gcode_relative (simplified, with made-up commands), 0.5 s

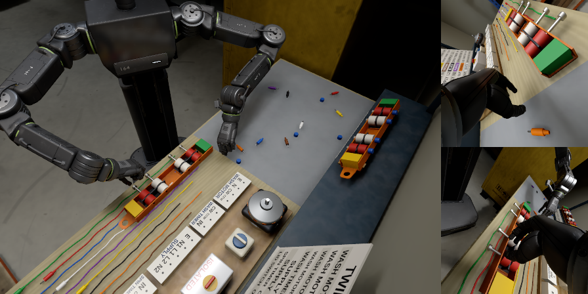R 502 -131 954, 8 4 -100, -45 89 0, 22, tips 12 22 105, 20 56 106, 5 56 106, -9 34 55, -18 33 50. L 464 215 912, 16 21 -97, -64 76 6, 18, tips 13 -18 105, 13 -61 106, 5 -36 62, -8 -34 55, -18 -33 50. Base. Camera 1046 -38 1748, -57 22 -79, 35 94 1

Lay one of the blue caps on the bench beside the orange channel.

T1 G91 G1 X0.0 Y0.0 Z0.0 A0.0 B0.0 C0.0 S21.9
T2 G91 G1 X3.6 Y0.5 Z-6.9 A12.8 B-16.6 C0.5 S17.9
